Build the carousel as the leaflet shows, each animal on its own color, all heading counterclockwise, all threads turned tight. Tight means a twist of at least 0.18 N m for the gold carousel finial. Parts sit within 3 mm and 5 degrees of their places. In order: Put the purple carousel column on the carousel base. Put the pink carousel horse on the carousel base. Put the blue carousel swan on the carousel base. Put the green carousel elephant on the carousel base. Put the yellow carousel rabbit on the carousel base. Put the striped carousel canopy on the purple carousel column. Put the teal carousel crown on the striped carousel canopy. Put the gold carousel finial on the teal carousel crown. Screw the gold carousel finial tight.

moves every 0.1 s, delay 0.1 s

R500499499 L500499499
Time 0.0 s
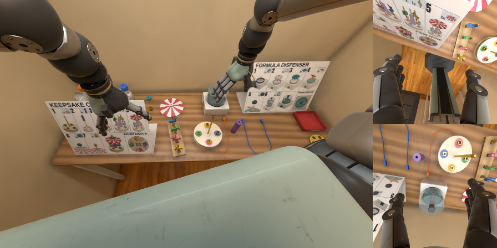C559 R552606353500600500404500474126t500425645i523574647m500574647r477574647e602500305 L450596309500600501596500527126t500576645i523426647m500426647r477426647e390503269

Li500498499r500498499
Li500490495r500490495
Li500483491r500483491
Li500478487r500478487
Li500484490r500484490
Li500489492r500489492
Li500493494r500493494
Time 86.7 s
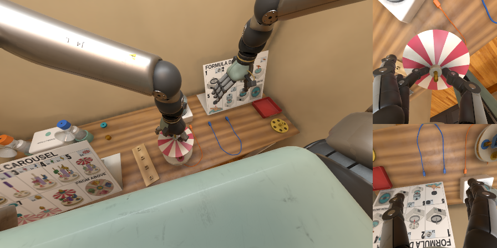C559 R551606353500600500404500474126t500425645i523574647m500574647r477574647e602500305 L490626309498600502586502450027t500525645i523417643m500480647r477422645e426519301

Lt500504500
Li500488491m500497500r500487491
Li500493494r500490492
L499493499i500495496
L498482499500499500500i500497498r500495496
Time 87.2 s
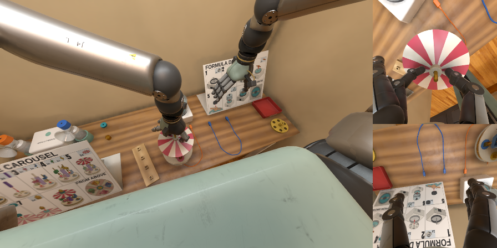C559 R552606353500600500404500474126t500425645i523574647m500574647r477574647e602500305 L490625309498600502586502450040t500530645i523400631m500472647r477401632e425519300

L494473501500495500500
L486468503501487500500
L476471506501478500500
L467482509502469499500
L459495513503461499500e465503487
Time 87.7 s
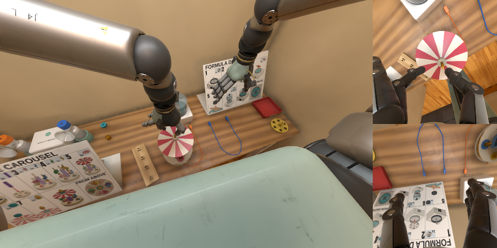C559 R551606353500600500404499474126t500425645i523574647m500574647r477574647e601500305 L484613311498600503594503467040t500530645i523398629m500472647r477398629e418512295

L455509514503457499500e464510489
L455518514503457498500e465517491
L455521513503457498500
L455520513503457498500
L454520513503456498500
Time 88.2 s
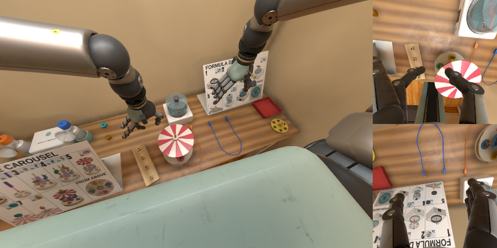C559 R552606353500600500404499474126t500425645i523574647m500574647r477574647e602500305 L459619320498600507586498550040t500530645i523398629m500472647r477398629e395522287

L455520513503457497500
L455520514504457497500
L455521514504456497500e476519484
L456521514503457496500e478519484
L455520514503457496500e479520484
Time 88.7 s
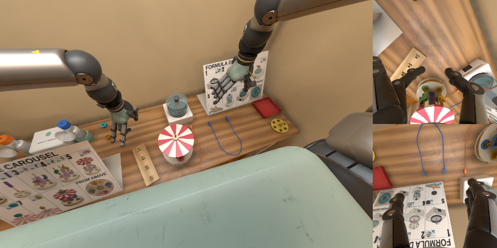C559 R552606353500600500404500474126t500425645i523574647m500574647r477574647e602500305 L437629328498599511529491595040t500530645i523398629m500472647r477398629e383531281

L454521514504456496500e481520484
L455521513504457495500e484520485
L455520514504456495500e485519485
L455520514504457495500e488520488
L455521514504457494500e489520488
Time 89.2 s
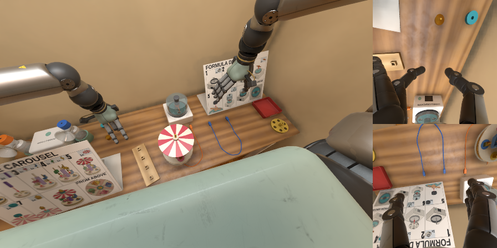C559 R552605353500600500404500474126t500425645i523574647m500574647r477574647e602500305 L410641337497599515443486581040t500530645i523398630m500472647r477398629e371543271

L456520514504458494500e492519491
L456520514504457493500e495517494
L457519514504459493500
L458519513504460494500
L465516511504466494500
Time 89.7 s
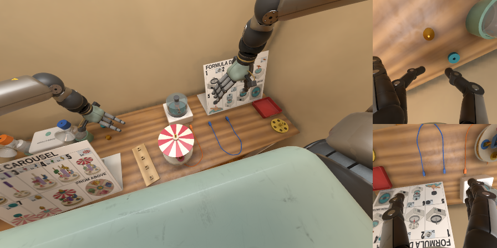C559 R552605353500600500404500474126t500425645i523574647m500574647r477574647e602500305 L387652344497598518402493521040t500530645i523398630m500472647r477398629e369551267

L474512507503475495500
L484506504502484498500
hold
L500499500500499500500
hold
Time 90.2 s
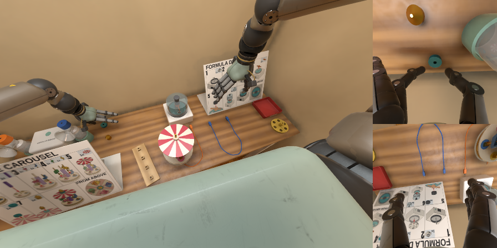C559 R552605353500600500404500474126t500425645i523574647m500574647r477574647e602500305 L375658348496598520402500480040t500530645i523398630m500472647r477398629e368556267

hold
L500510501t500503500m500496500
L500520504t500505500m500495500
L500522503501501500500
L500516501t500503500
